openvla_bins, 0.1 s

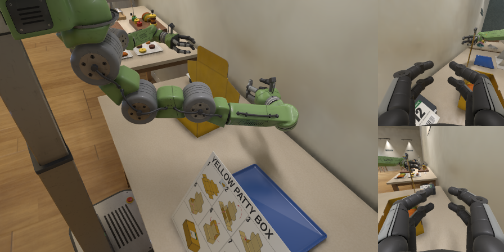R 278 -168 1049, -17 -56 81, 99 -12 12, 30, tips 18 -23 147, 18 22 147, -18 23 146, -18 -23 146. L 8 -420 1343, 86 40 -31, -50 57 -65, 30, tips 18 23 147, 18 -23 146, -18 -23 147, -18 23 147. Base. Camera 1618, 0 -76 -65

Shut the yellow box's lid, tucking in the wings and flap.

128 133 133 128 128 128 60 128 128 128 128 128 128 128 128 128 128 128 128 128 133 133 128 128 128 60 128 128 128 128 128 128 128 128 128 128 128 128 128 128 128
